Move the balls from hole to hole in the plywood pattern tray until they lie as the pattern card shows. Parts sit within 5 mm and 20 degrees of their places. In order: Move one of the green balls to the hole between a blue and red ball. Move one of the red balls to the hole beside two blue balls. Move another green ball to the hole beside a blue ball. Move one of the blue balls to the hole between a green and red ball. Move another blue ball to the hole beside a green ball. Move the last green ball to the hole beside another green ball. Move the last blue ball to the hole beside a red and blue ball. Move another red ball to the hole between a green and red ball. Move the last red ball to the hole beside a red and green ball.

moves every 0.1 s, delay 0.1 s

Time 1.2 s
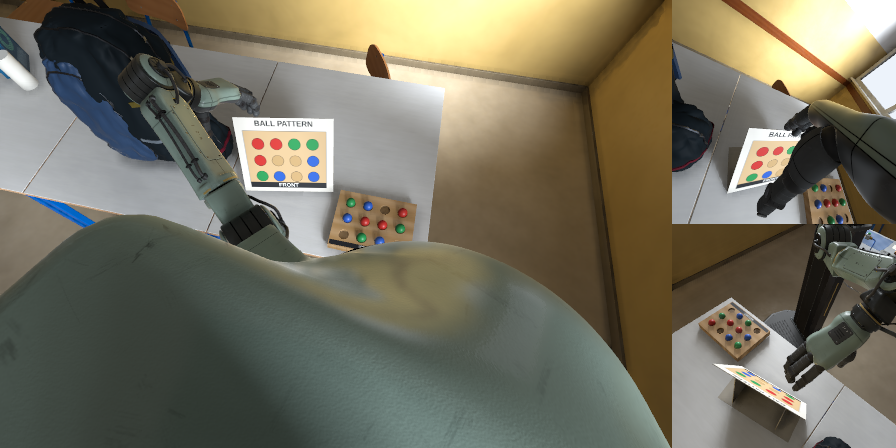C566 R429664391500600500559500581115t519487648i527625649m505626650r484626645e464634299

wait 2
Ri501500500m501500500r500488501
Ri502500500m502500500r500451492
Ri503500500m502500500r502429465
Rm502500500r503438437
Rr503470443
hold
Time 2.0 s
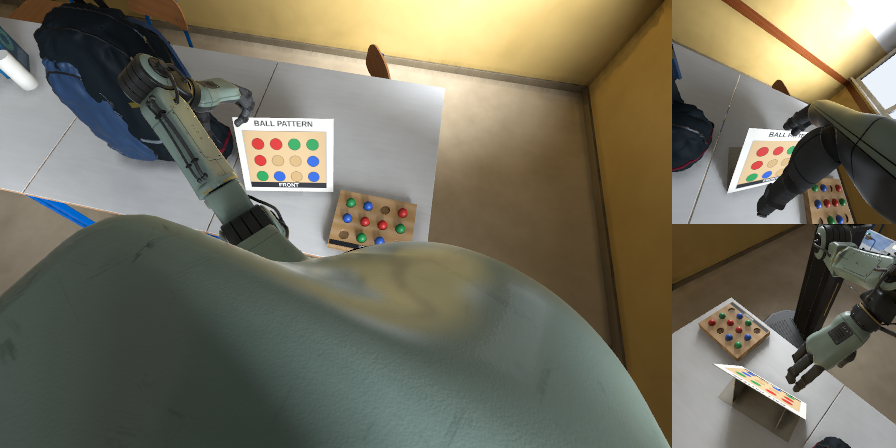C566 R429664391500600500559500581115t519487647i530625649m508626650r486549599e464634299

Rr500500491
Ri500499500r500500498
R503501499t500504501i500494501m500496500
R506502498t500507501i500491501m500493500
R515504496t500510501i500489500m500490500
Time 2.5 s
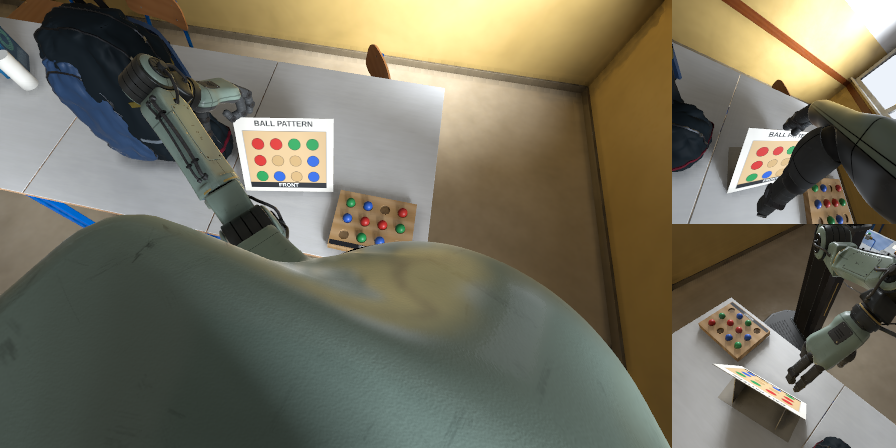C566 R430664391500600500559500581114t520489648i530621650m508624650r486548580e465635298

R525507495t500510500i500489500m500489500
R534511492500499500500t500511500i500489500m500489500
R541514490t500511500i501490500m500489500
R545516490t500511500i500489500m500489500
R544517490t500511500i500489500m500489500
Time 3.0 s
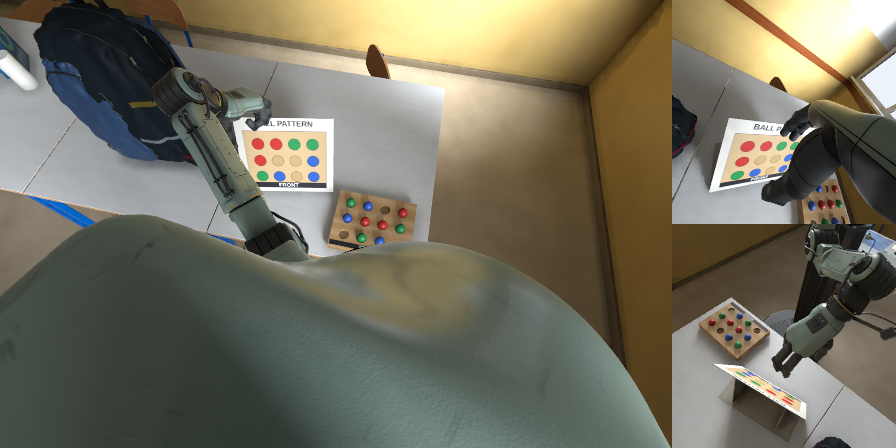C566 R447670387500600500558500582080t520505649i531604650m508607650r486548580e477646291

R543519489t500511500i500489500m500489500
R543520489500499500500t500510500i500489500m500489500
R543521490t500510500i500495500m500489500
R542522490t500509500i500495500m500495500
R541522490t500502500i500497500m500495500
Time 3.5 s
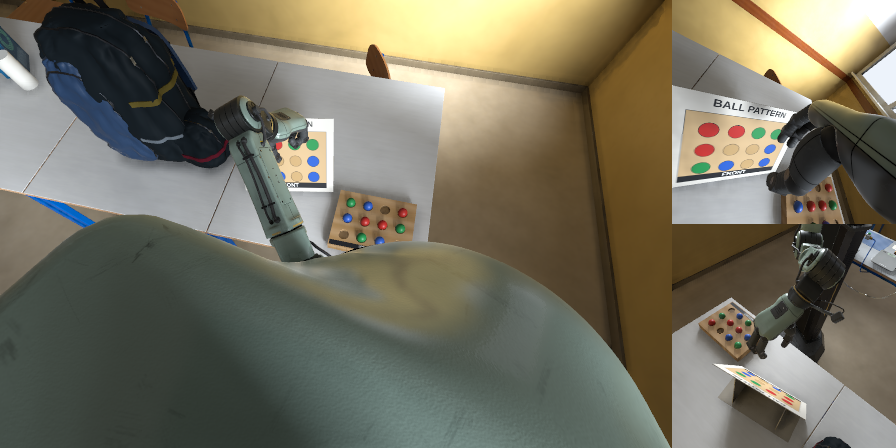C566 R469679382499600500557500582051t520520649i531589650m508591650r486548580e489654282

R541523490t500503500i500497500m500497500
R541524490500499499500t500500499m500499500
R540525490t500508499i500496499m500497499r500500498
R540526491t500501500i500499500m500499500r500501500
R540527491t500502500i500498500m500498500
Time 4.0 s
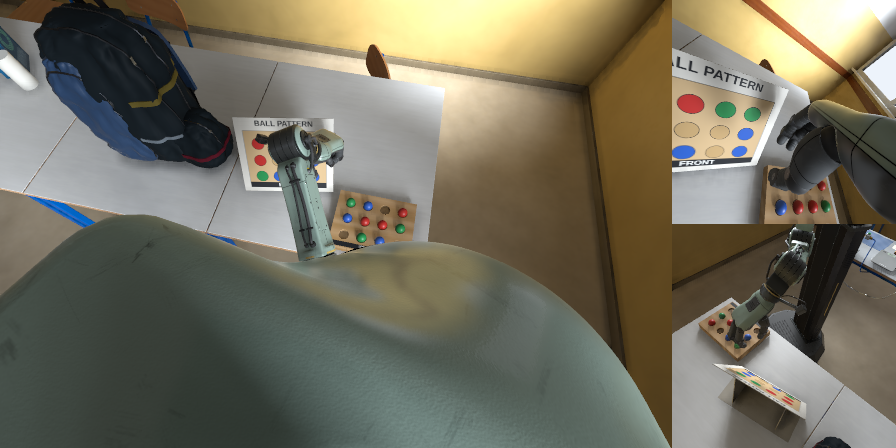C566 R494694376500600500556500583039t520527648i531584650m508586649r486548579e501660267

R536525491t500507499i500497499m500496499r500500498
R531523492t500499500i500501500m501500500r500499500
R525518494501499500500m500501500
R517512496r500500502
R510507497
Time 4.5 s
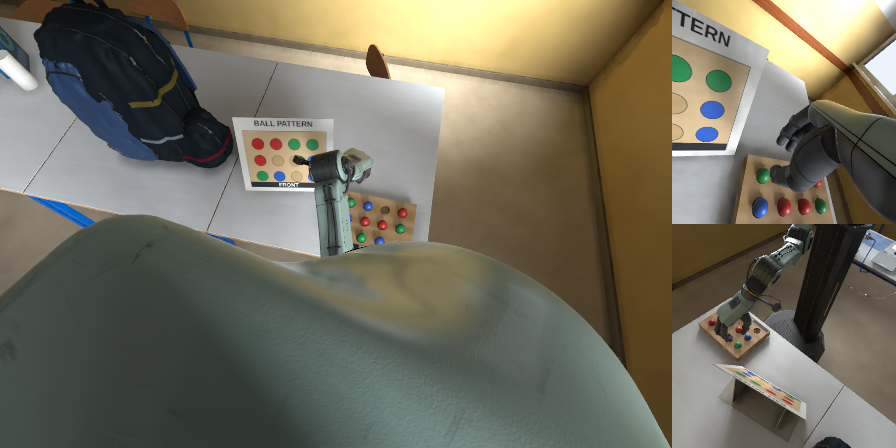C566 R511706372499600500555500583038t520527648i531585650m508585649r486548579e506662260

R504504499
R502501500
R501500500
hold
hold
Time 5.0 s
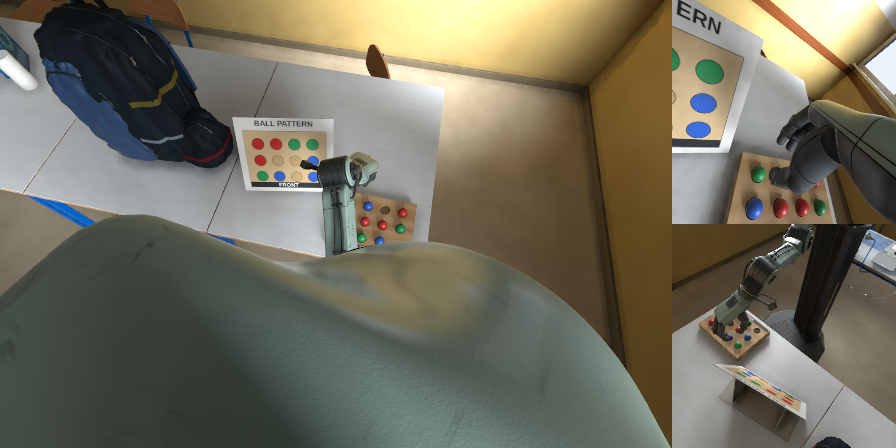C566 R513707372500600500555500583040t520526648i531585650m508585649r486548580e506662259

R499500500500501500500
R498500499500504500500
R497502498500508500500
R496506496500513500500
R494511496500516500500
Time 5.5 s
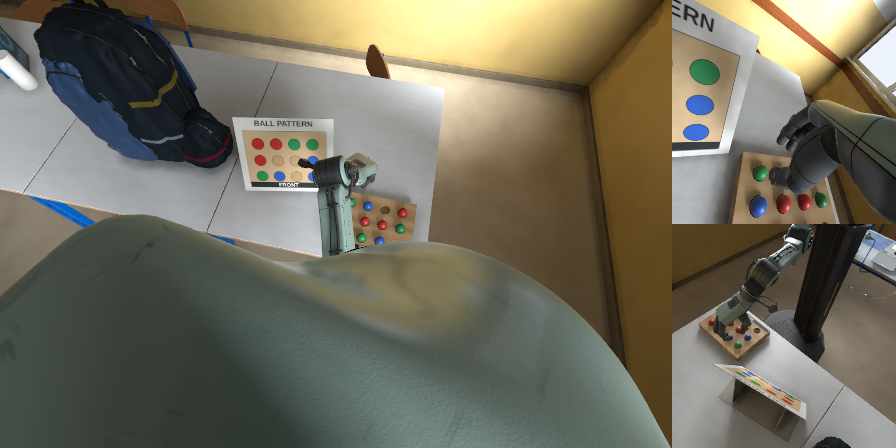C566 R512708371500600500563500578040t520526648i531585650m508585649r486548580e505662259

R494516496500518500500
R494519496499518500500
R496518497499514500500
R497514498500510500500
R498509498500505500500
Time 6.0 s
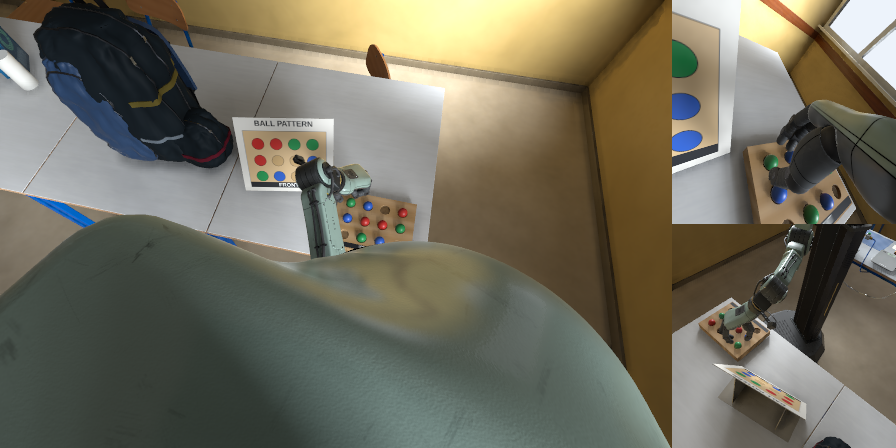C566 R509718369500600500584500554040t520526648i531585650m508585649r486548580e503661264

R499505499
hold
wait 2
R501501500t500501500
R502503501t500506500i500498500m500498500r500500499
R503504501t500501500i500499500m500499500r501500500
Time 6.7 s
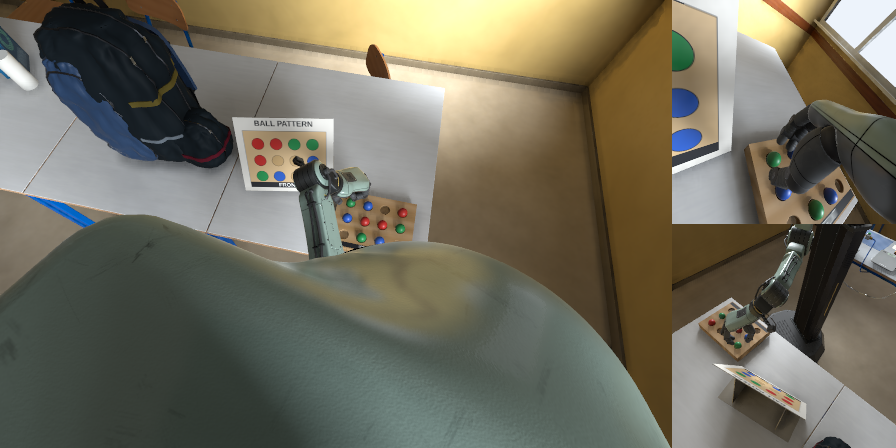C566 R509719369500600500584500554039t520527648i531585650m508585649r486548580e503661264

R503504502t500503500i500498500m500499500r500500499
R502505502t500499500r500500501
R502505501r499500500
R502504501
R501505500
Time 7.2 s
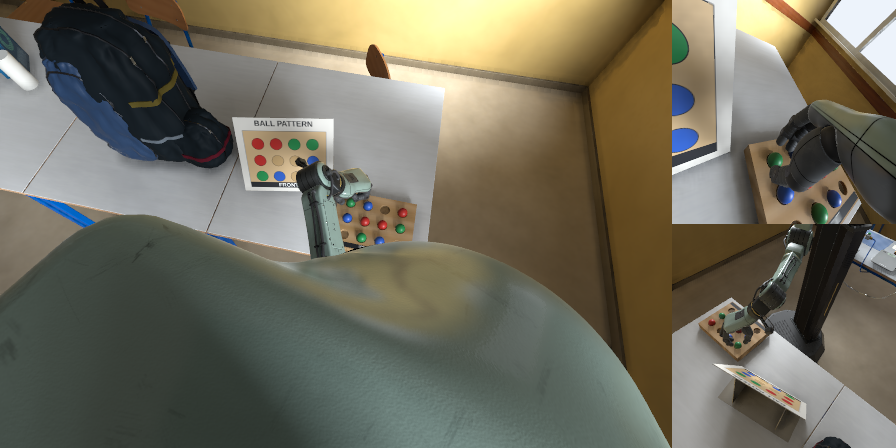C566 R510722370499600500584500554035t520529648i531583650m508584649r486548580e503661265

R501505500r501500500
R500505500
R500505500
R500506500
R500506500
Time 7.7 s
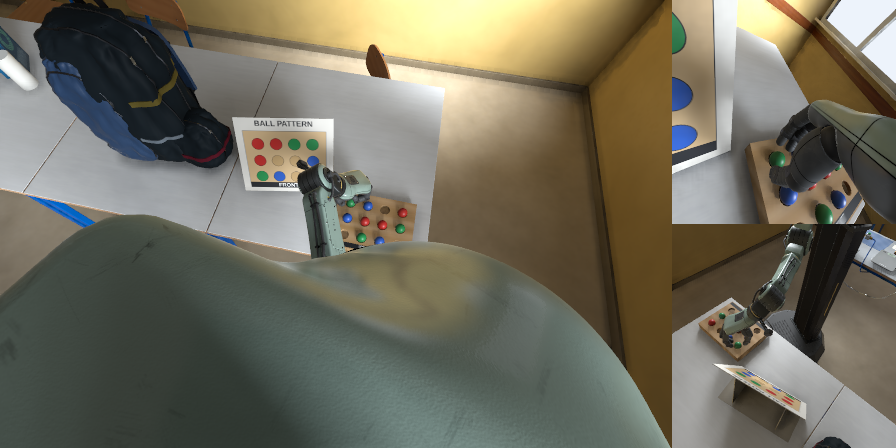C566 R511725370499600500584500554035t520529648i531583650m508584649r487549580e503661265

R500505500
R500505500
R500506500
R500506500
R500505500i500501500
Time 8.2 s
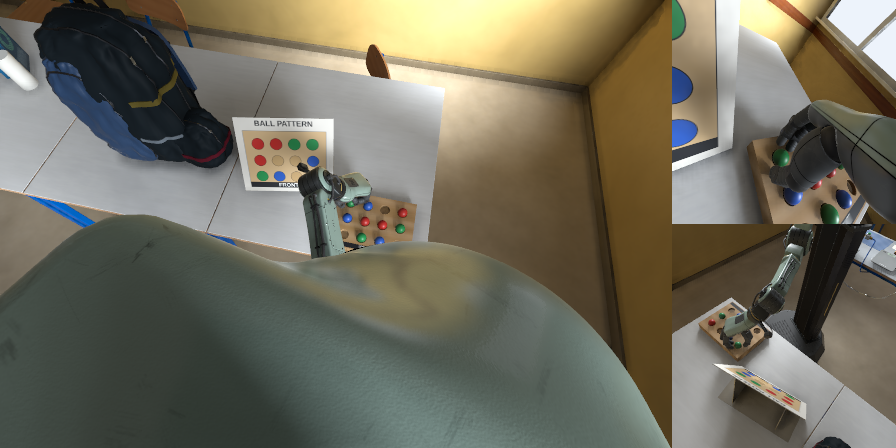C566 R511728370500600500584500554035t519529648i530583650m508584649r487549580e503661266

R500500500
hold
R500500500
hold
hold
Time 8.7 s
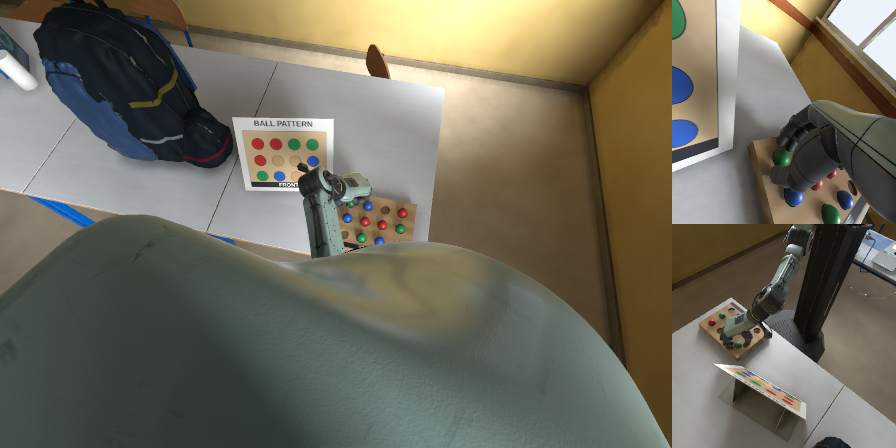C566 R511728370499600500584500554036t519529648i530584650m508584649r487549580e503661265

hold
R500501500500500499500t500502500i500497500m500497500
Rt500506500i500494500m500494500
R500501500t500509500i500491500m500491500
Rt500511500i500490500m500490500
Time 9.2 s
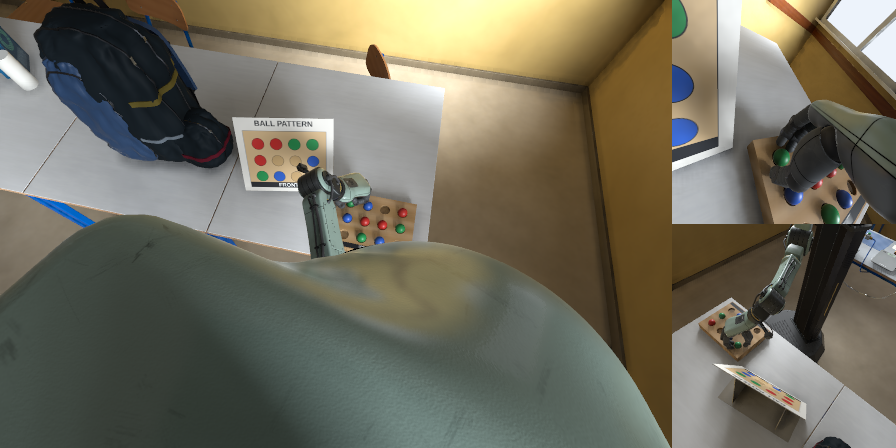C566 R510728370500600500584500554030t519530648i531580650m508580650r487549580e503661266

Rt500502500i500500499m500500499r500500499
Rt501504498i500500499m500499498r500500497
Rt501509497i499500499m500497498r500500496
Rt501508497i499498499
Rt501507499i500496500m500495499r500500496
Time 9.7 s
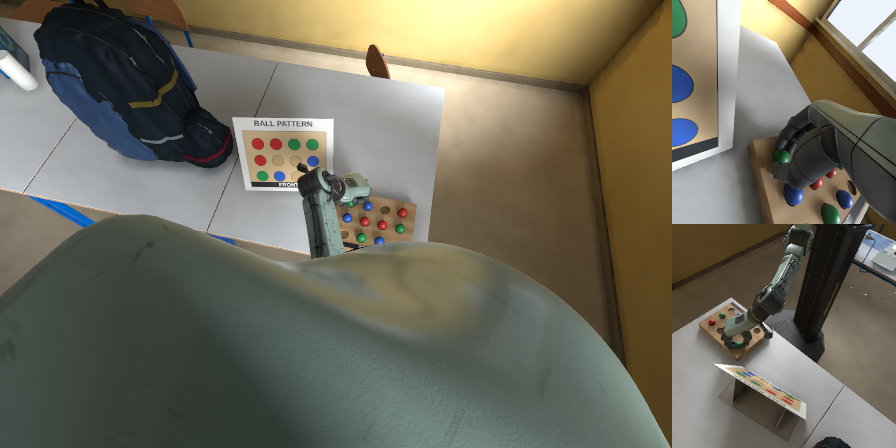C566 R510728370500600500584500554022t520536648i530576649m508578649r487549577e503661266

R500499500t500504500i500497500
R500495500r500500497
R500490500t500505499r500500497
R500486500t500507498i500497499m500495499r500501497
R500486500
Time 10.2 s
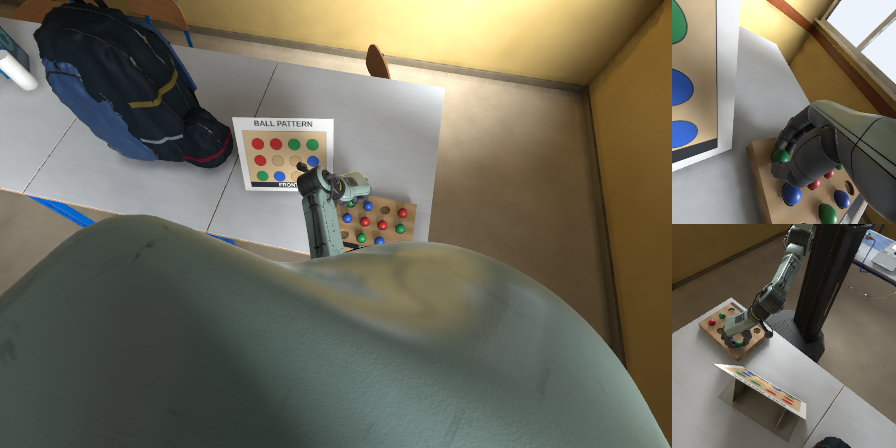C566 R510726370500600500584500554021t520536648i530575650m508577649r487549572e503661265

R500491500r499501497
hold
R500500500499500500500
Rr500502499
R501499500
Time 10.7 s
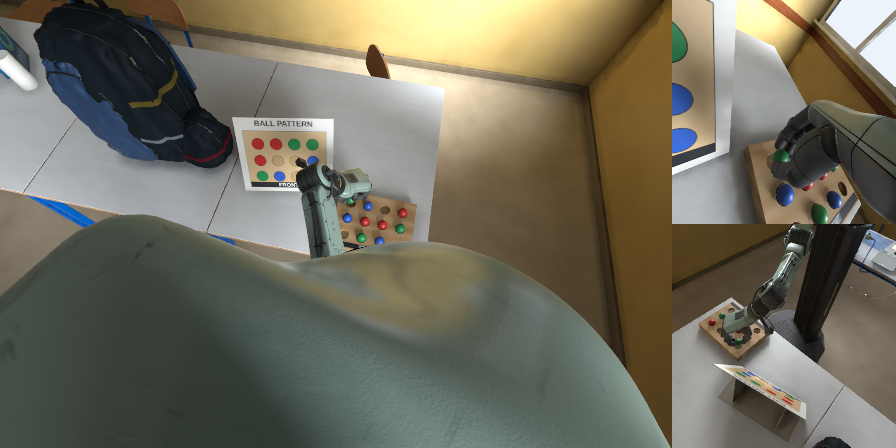C566 R510722370500600500584500554020t520536648i531574649m508577650r486550568e503661265

R506494499
R515489497
R530490493
R544494490
R549500488
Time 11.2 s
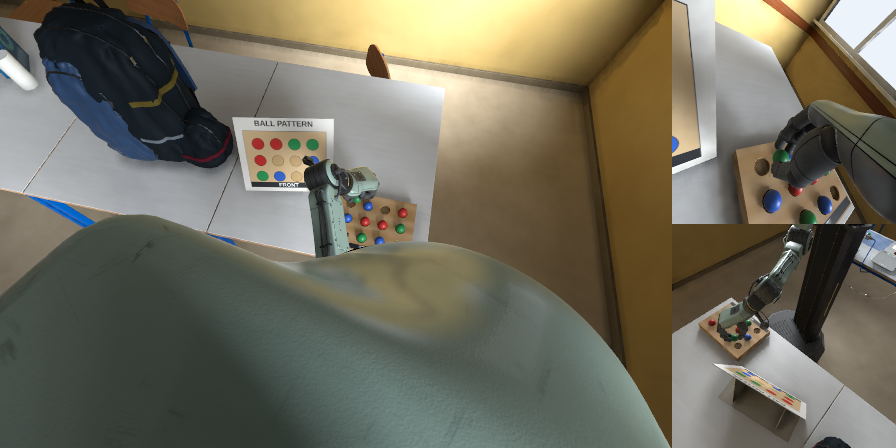C566 R520718368500600500584500554020t520536648i531574649m508577650r486552568e506662261

R546505489t500509498i499496499m500494498
R533510492t500511497m500493498
R517513497
R507514499i499496499r500500499
R502512500t500509498m500494498
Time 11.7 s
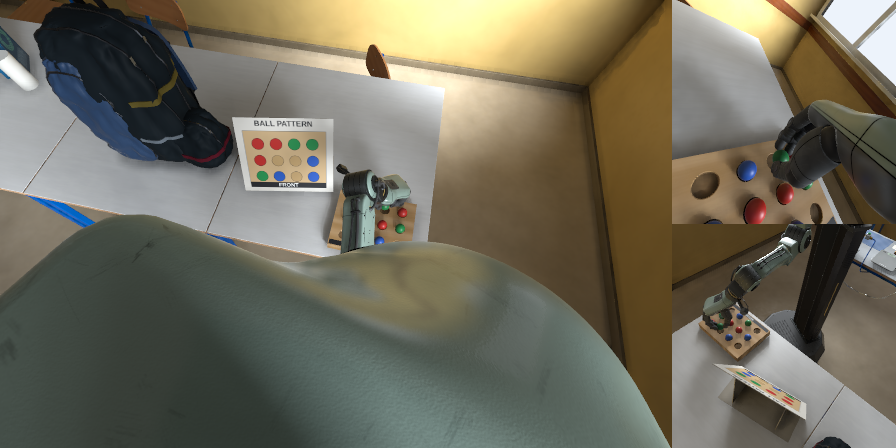C566 R537722364500600499584501554019t520536648i531574649m508577650r486552568e508662258

R500510500t499507498i500497499m500495498
R499509500t499505499i500498500m500496499
R499506500t500502500i500499500m500499500
R500503500t501500500i500501500m500501500
hold
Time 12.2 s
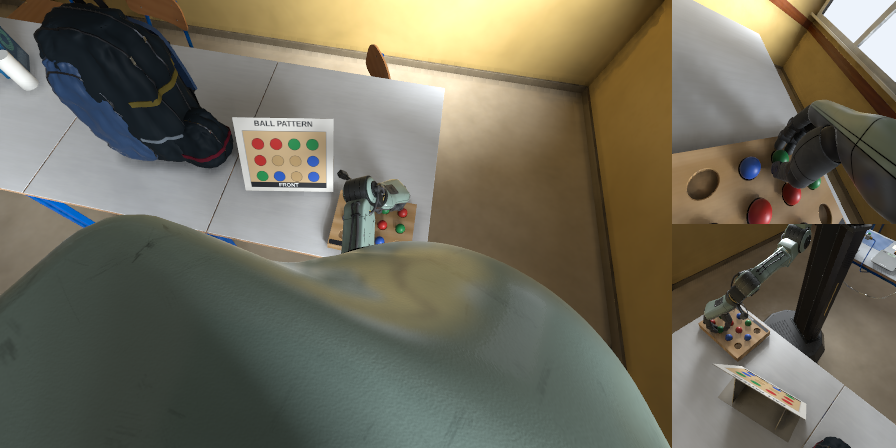C566 R538727364500600500584500554021t519535649i531574650m508577651r486552567e508662258

R500501500t500499500i500502500m500501500
Rm500501500
Rt500497500i499504500m500503500
Rt500493499i500507500m500507499r500499504
Rt500494500m500505499r500497507
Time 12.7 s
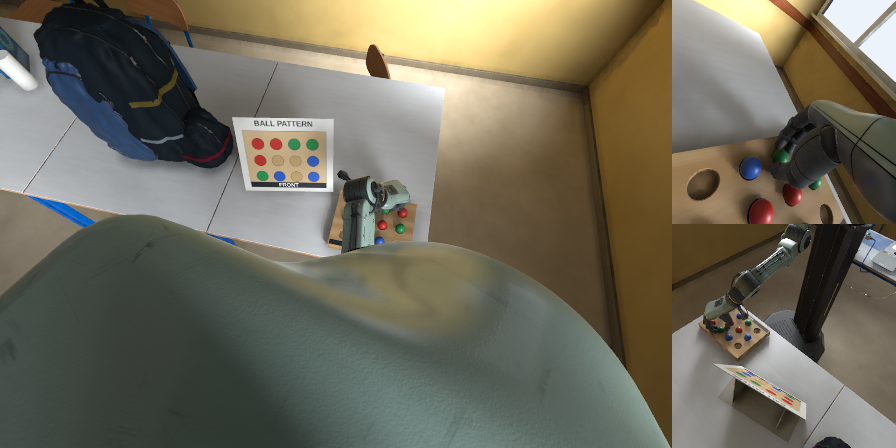C566 R538728364500600500584500554026t520533649i530577649m508580650r486552567e508662258

R500496500t500497500i500505500r500497508
R500490499r500498508
R504486498m500499500
R510484498r500500504
R522487495
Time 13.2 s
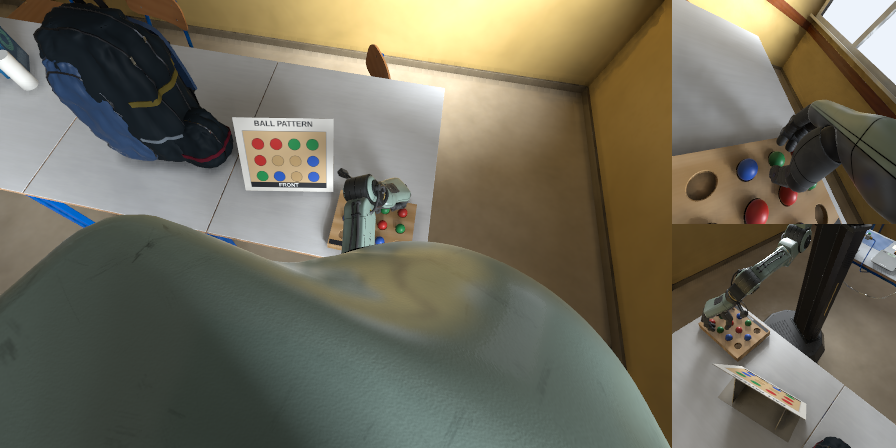C566 R539723363500600500584500554035t520529648i530583649m508584650r486548578e509663258

R533493493
R529499493
R518503496
R508503498
hold
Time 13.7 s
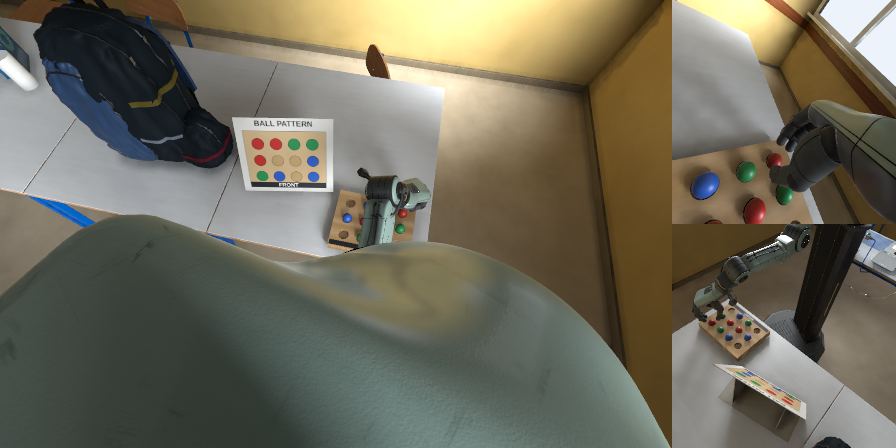C566 R551721361500600500584500554035t520529648i530583649m508583650r486548579e510663257

hold
R500507500
R501513501
R500514501
R500511501t500501500m500499500
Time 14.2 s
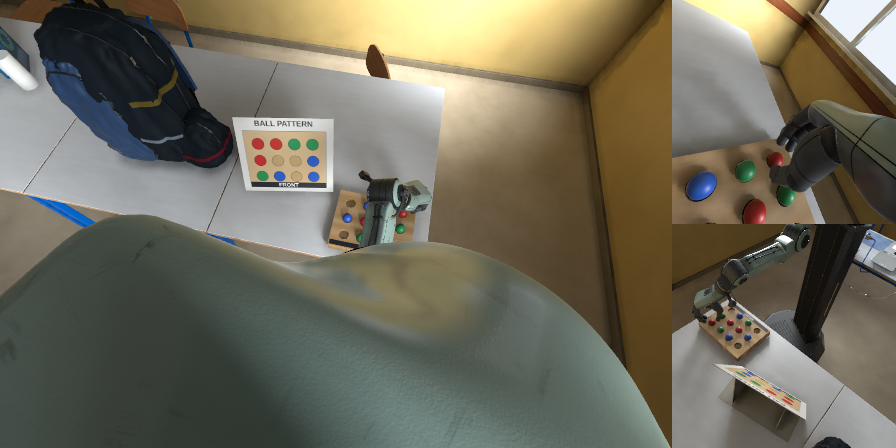C566 R552724361500600499584500554035t520529648i530583649m508583650r486548579e510663257

R500508500t500504500i500497500m500495500
R500504500t500508500i500493500m500492500
R500502499t500510500i500490500m500490500
Rt500503500i500491500m500495500
Rt500498500i500497500m500501500
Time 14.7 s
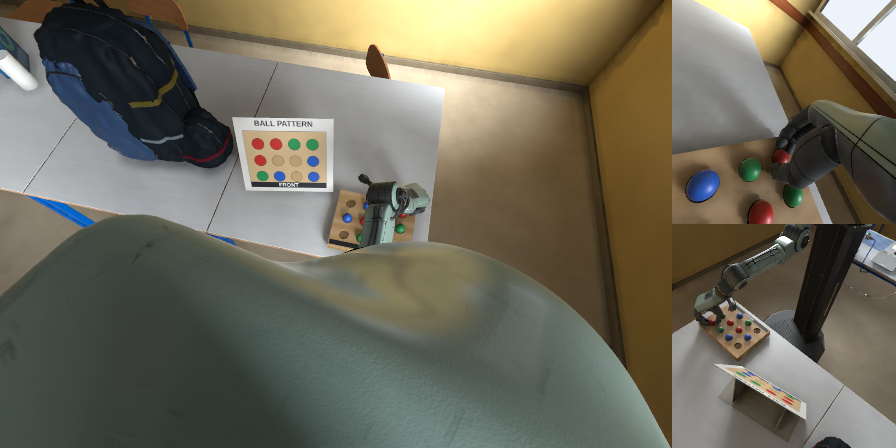C566 R552728361500600500584500554022t520535649i530576650m508577650r486548579e511663257

Rt500502499i500501500m500498499
Rt500508499i500501500m500496499r500500499
Rt501513497i500497499m500493498r500500496
Rt501514497i499495499m499492498
R500499500m499492497r500500496
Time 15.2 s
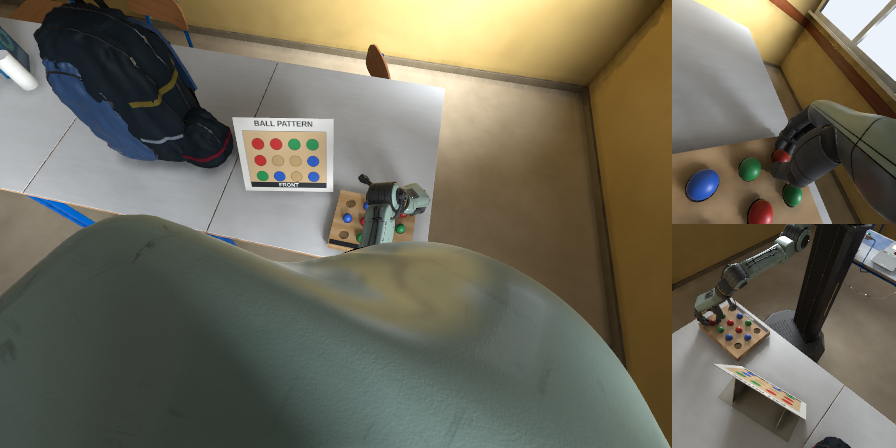C566 R552728361500600500584500554020t520536649i531574650m508577650r486548577e511663257

R500495500m499491497r500500497
R500491501r500500497
R500486501t500512497r500501497
R500485500m500492497r500501497
R500491500
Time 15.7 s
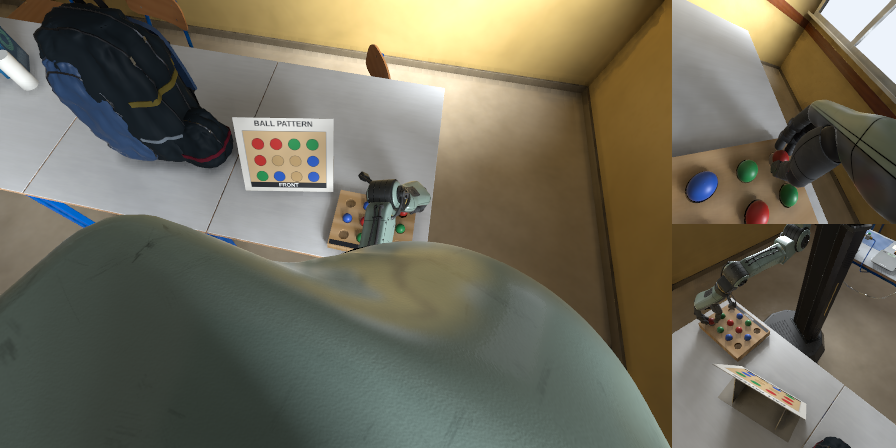C566 R552723361500600500584500554019t520536649i530573650m508576650r486549572e510663257

Rr500501497
hold
hold
R496494501t499512497r500501498
R490489502
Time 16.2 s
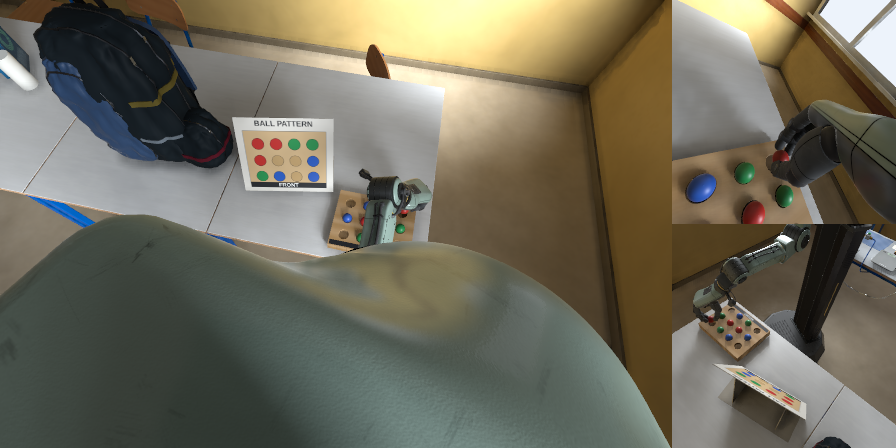C566 R552722361500600499584500554019t520536649i530573650m508576650r486550569e510663257

R479489504
R468493506
R459497509
R453500512
R451500512
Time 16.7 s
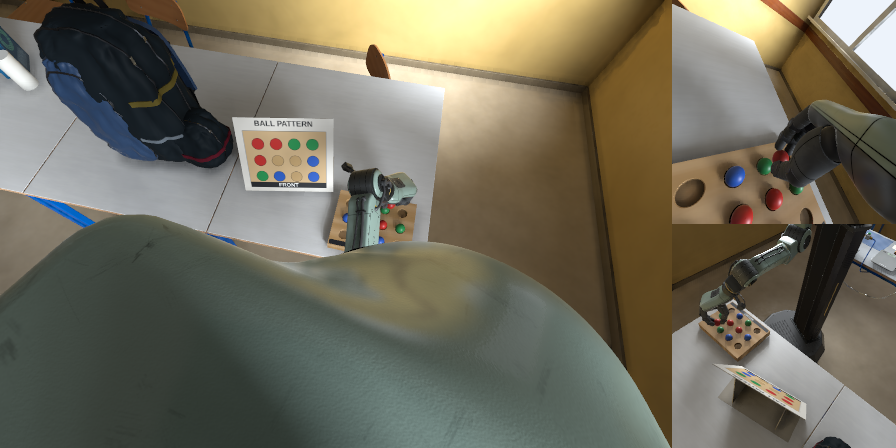C566 R536718364501600500585499553019t520536649i530573650m508576650r486551567e507662259

R451500511
R457504509
R466507508
R478510505
R488513503
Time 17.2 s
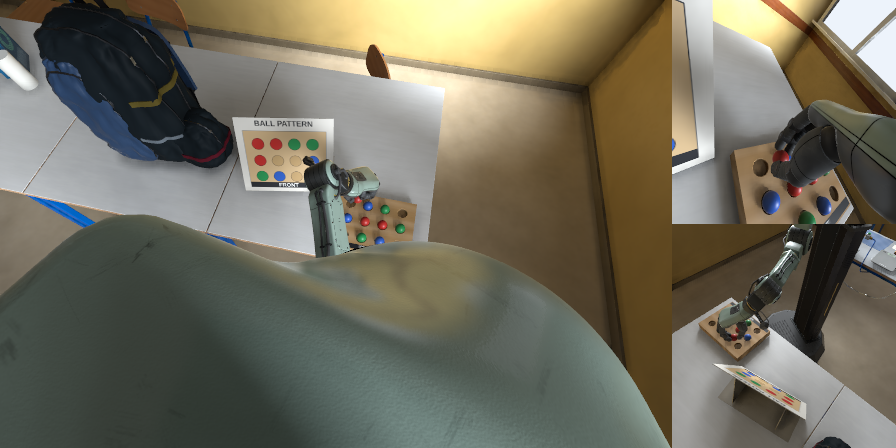C566 R513720369501600500584499553019t520536649i530573650m508576650r486551567e503661265

R496513501
R499512500
R500511500
R500509500t499509498i500497499m500494498
R501505500t500503499i500499499m500498499
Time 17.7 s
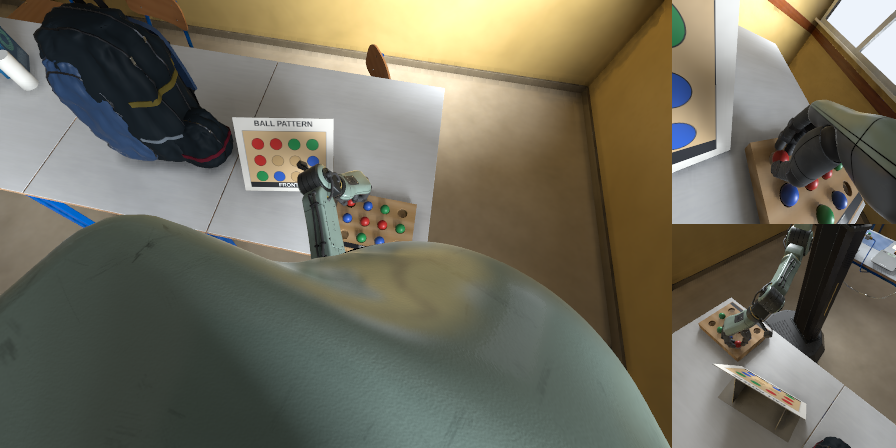C566 R511726370500600499584500554019t520536649i530573650m508576650r486551567e503661266

R501503500t500499500i500501500m500501500
hold
Rt500499500i500502500m500501500
R500501499m500501500
Rt500497500i500504500m500503500
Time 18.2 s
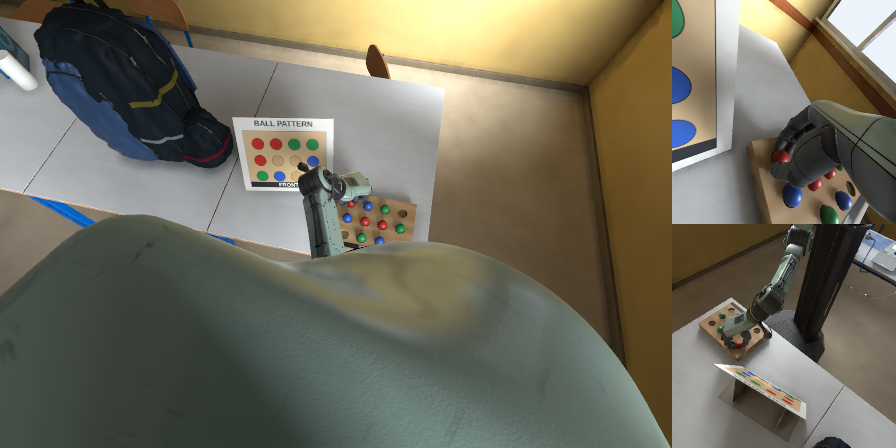C566 R511728370500600500584500554022t520534649i530574649m508578651r486551567e503661266

Rt500493500i500507501m500507500r500499504
Rt500492499i500507500m500508499r500498507
Rt500493499i500505500r500498509
R500498500t500495500r500499507
R500493500t500500501m500499500r500499505
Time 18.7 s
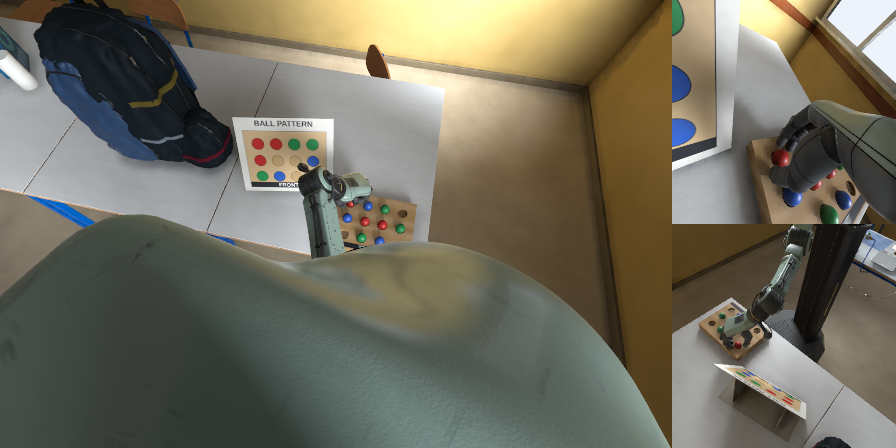C566 R511728370500600500584500554039t520526648i530583649m508586650r486549575e503661266

R500488499t500502500m500498500r500500503
R501484496t500504500m500497500r500500502
R502484490
R505488482
R507493473
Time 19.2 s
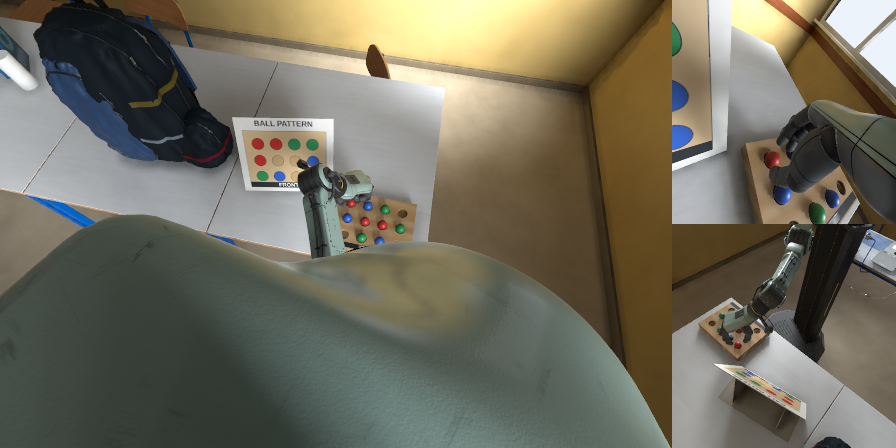C566 R511721368500600500584500554036t520528648i530583650m508584650r486549579e503661263

R508497467
R509499464
R510500463
R509502465
R507504470
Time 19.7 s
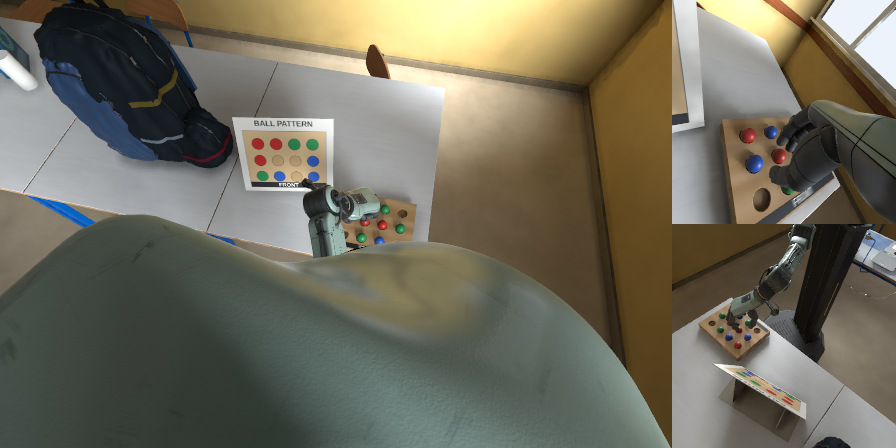C566 R516719350500600500584500554035t520529648i530583650m508583650r486549579e507664245

R505504478
R504505487
R502504494
hold
hold
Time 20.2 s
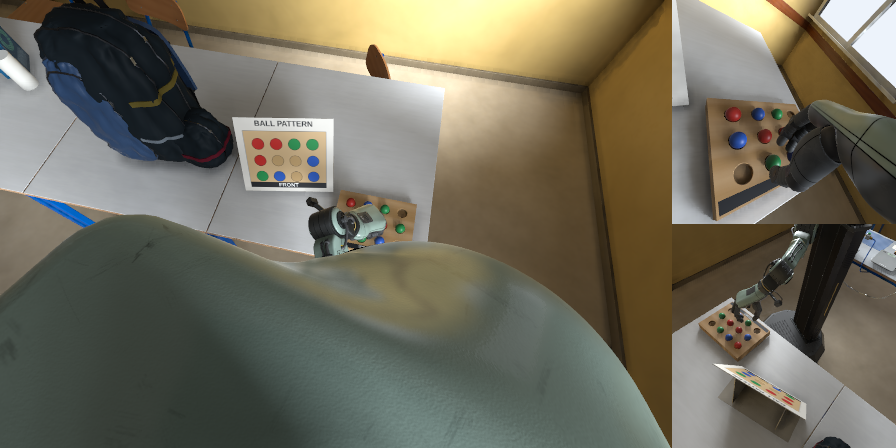C566 R519721339500600500584500554035t520529648i530583650m508583650r486549579e508664234

hold
R500507500
R500514500
R500515500
R500511500m500499500
